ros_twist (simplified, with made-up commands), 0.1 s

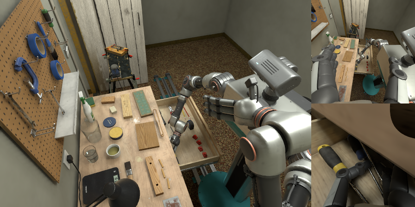R 392 -303 20, 74 49 -47, 59 -80 10, 0, tips 0 10 133, 23 41 146, 0 17 149, -23 101 130. L 350 58 879, -15 -89 -43, -99 15 3, 126, tips 0 76 145, 23 -74 147, 0 -74 147, -23 -74 147. Base. Camera 723 381 1318, -25 -66 -71, -92 40 -4

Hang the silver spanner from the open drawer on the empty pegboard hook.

right_twist: {linear: {x: 0.001, y: 0.000, z: 0.005}, angular: {x: 0.04, y: -0.01, z: -0.09}}
right_gripper: {position: 0.000}
right_thumb: {thumb_x: 0.000, thumb_y: 0.000, thumb_z: 0.000}
right_index: {index_x: 0.000, index_y: 0.000, index_z: 0.000}
right_middle: {middle_x: 0.000, middle_y: 0.000, middle_z: 0.000}
right_ring: {ring_x: 0.000, ring_y: 0.000, ring_z: 0.000}
left_twist: {linear: {x: 0.000, y: 0.000, z: 0.000}, angular: {x: 0.00, y: 0.00, z: 0.00}}
left_gripper: {position: 0.126}
left_thumb: {thumb_x: 0.000, thumb_y: 0.000, thumb_z: 0.000}
left_index: {index_x: 0.000, index_y: 0.000, index_z: 0.000}
left_middle: {middle_x: 0.000, middle_y: 0.000, middle_z: 0.000}
left_ring: {ring_x: 0.000, ring_y: 0.000, ring_z: 0.000}
cmd_vel: {linear: {x: 0.000, y: 0.000}, angular: {z: 0.00}}
